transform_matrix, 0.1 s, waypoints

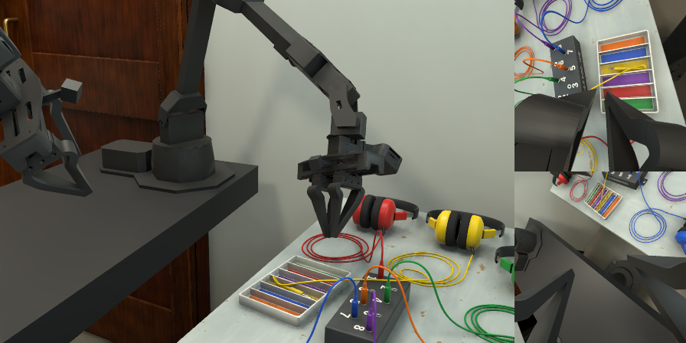R 253 -71 234, 14 56 -81, 70 -63 -32, 66. L 464 204 91, 10 -48 -87, -80 48 -35, 12. Camera 654 -511 416, -38 87 -31, 92 40 0
right matrix: 0.697 0.703 0.139 0.253 0.528 -0.635 0.564 -0.071 0.485 -0.319 -0.814 0.234; gripper: 0.066
left matrix: -0.585 -0.805 0.100 0.464 -0.737 0.476 -0.480 0.204 0.339 -0.355 -0.871 0.091; gripper: 0.012

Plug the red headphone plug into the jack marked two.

right matrix: 0.697 0.703 0.141 0.254 0.528 -0.636 0.562 -0.071 0.486 -0.317 -0.815 0.234
left matrix: -0.214 -0.961 0.174 0.491 -0.783 0.062 -0.619 0.220 0.584 -0.269 -0.765 0.097
